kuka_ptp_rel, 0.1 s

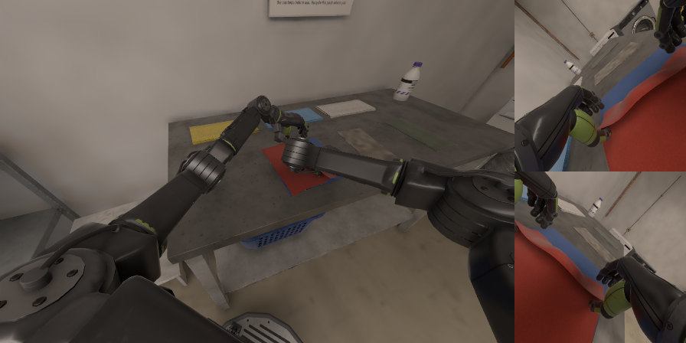R joints 93 -3 -101 75 -139 101 -72, 592 15 892, 29 -20 -94, 79 -49 35, 41, tips 15 19 124, 21 75 126, 4 75 125, -13 75 122, -27 77 109. L joints 70 16 -30 42 71 -60 -49, 733 153 894, 29 -19 -94, -61 72 -33, 41, tips 15 -19 124, 21 -74 126, 4 -75 126, -12 -75 122, -27 -77 109. Torso joints 320. Camera 99 37 1293, 66 31 -69, 42 -91 0

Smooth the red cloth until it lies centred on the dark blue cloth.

R: PTP_REL {A1 0.10, A2 -0.06, A3 0.06, A4 -0.10, A5 0.07, A6 0.02, A7 -0.10}
R: GRIP(40.5)
L: PTP_REL {A1 0.06, A2 0.04, A3 -0.01, A4 0.10, A5 -0.02, A6 -0.09, A7 0.12}
L: GRIP(40.4)
